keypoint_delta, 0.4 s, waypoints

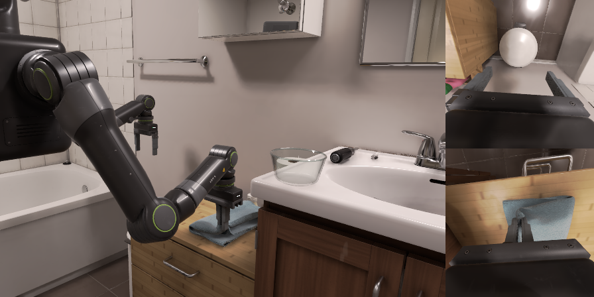R 13 430 917, 2 100 2, -76 1 65, 7. L -329 323 1426, 0 100 0, -77 0 64, 110. Camera 479, 1 21 98, 100 -3 0

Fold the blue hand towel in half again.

R504510495500500495491500498 L500500500500500500500500500
